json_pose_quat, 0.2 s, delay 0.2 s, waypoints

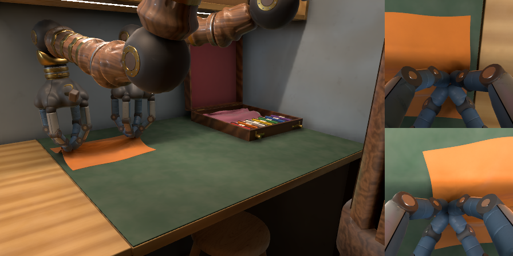R 664 202 37, -9 5 -99, 58 81 -1, 6, tips 0 -14 176, 11 -1 174, 0 11 175, -12 0 174. L 627 386 36, -7 -9 -99, -82 57 1, 8, tips 0 14 176, 11 1 175, -1 -13 175, -11 -1 175. Base. Camera -223 471 324, 85 -46 -28, -47 -88 3
{"right": {"position": [0.664, 0.202, 0.037], "rotation": [0.053, -0.306, -0.951, -0.012], "gripper": 0.006, "thumb": [0.000, -0.014, 0.176], "index": [0.011, -0.001, 0.174], "middle": [0.000, 0.011, 0.175], "ring": [-0.012, 0.000, 0.174]}, "left": {"position": [0.627, 0.386, 0.036], "rotation": [0.051, 0.465, -0.883, 0.024], "gripper": 0.008, "thumb": [0.000, 0.014, 0.176], "index": [0.011, 0.001, 0.175], "middle": [-0.001, -0.013, 0.175], "ring": [-0.011, -0.001, 0.175]}, "base": [0.000, 0.000, 0.000]}

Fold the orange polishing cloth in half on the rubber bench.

{"right": {"position": [0.663, 0.202, 0.043], "rotation": [0.014, -0.301, -0.953, -0.028], "gripper": 0.000, "thumb": [0.000, -0.012, 0.174], "index": [0.007, 0.000, 0.172], "middle": [0.000, 0.007, 0.171], "ring": [-0.007, 0.000, 0.172]}, "left": {"position": [0.627, 0.386, 0.043], "rotation": [0.012, 0.464, -0.885, 0.039], "gripper": 0.000, "thumb": [0.000, 0.011, 0.174], "index": [0.006, 0.000, 0.172], "middle": [0.000, -0.007, 0.172], "ring": [-0.007, 0.000, 0.172]}, "base": [-0.001, 0.001, 0.000]}
